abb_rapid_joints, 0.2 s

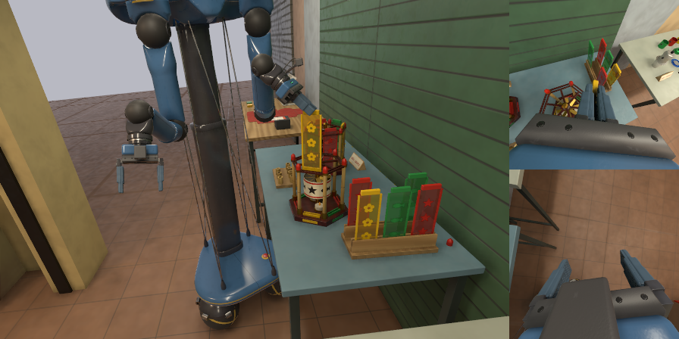R joints 32 -6 129 0 -92 -24, 423 -427 1087, 44 -27 -85, -18 -96 22, 94. L joints -31 7 132 -44 -106 -143, 493 144 1210, 63 41 -66, 54 -84 -1, 9. Torso joints 835. Base. Camera 1218 -482 1447, -80 43 -42, 51 86 -9
T_ROB_R: MoveAbsJ [31.5,-5.7,129.0,0.0,-91.8,-24.3], vmax, fine, tool0;
T_ROB_R: g_MoveTo 94.0;
T_ROB_L: MoveAbsJ [-30.7,7.1,131.8,-44.2,-106.3,-143.0], vmax, fine, tool0;
T_ROB_L: g_MoveTo 9.3;
Set_torso [834.9];
Set_base [0.0,0.0,0.0];

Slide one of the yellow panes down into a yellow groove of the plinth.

T_ROB_L: MoveAbsJ [-30.7,7.8,132.3,-44.5,-107.2,-143.8], vmax, fine, tool0;
T_ROB_L: g_MoveTo 6.6;
Set_base [-0.2,0.0,0.0];
